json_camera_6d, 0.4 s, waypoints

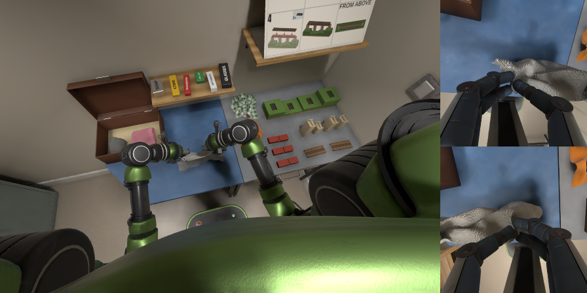R -31 11 786, -19 24 95, 97 -10 21, 0, tips 0 -6 141, 12 9 144, -12 9 144. L -171 42 772, 8 18 98, 95 -32 -2, 0, tips 0 8 141, 12 -8 144, -12 -8 144. Base. Camera 939, 0 -41 -91
{"right": {"position": [-0.031, 0.011, 0.786], "rotation": [-0.147, -0.966, 0.214, 0.972, -0.101, 0.215], "gripper": 0.000, "thumb": [0.000, -0.006, 0.141], "index": [0.012, 0.009, 0.144], "middle": [-0.012, 0.009, 0.144]}, "left": {"position": [-0.171, 0.042, 0.772], "rotation": [-0.310, -0.931, 0.194, 0.947, -0.320, -0.022], "gripper": 0.000, "thumb": [0.000, 0.008, 0.141], "index": [0.012, -0.008, 0.144], "middle": [-0.012, -0.008, 0.144]}, "base": [0.000, 0.000, 0.000]}

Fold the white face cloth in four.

{"right": {"position": [-0.045, -0.032, 0.840], "rotation": [-0.149, -0.961, 0.234, 0.973, -0.100, 0.209], "gripper": 0.000, "thumb": [0.000, 0.012, 0.131], "index": [0.012, -0.006, 0.137], "middle": [-0.012, -0.005, 0.138]}, "left": {"position": [-0.187, -0.002, 0.826], "rotation": [-0.311, -0.928, 0.207, 0.947, -0.321, -0.018], "gripper": 0.000, "thumb": [0.000, -0.010, 0.132], "index": [0.012, 0.007, 0.137], "middle": [-0.012, 0.007, 0.137]}, "base": [0.000, 0.000, 0.000]}
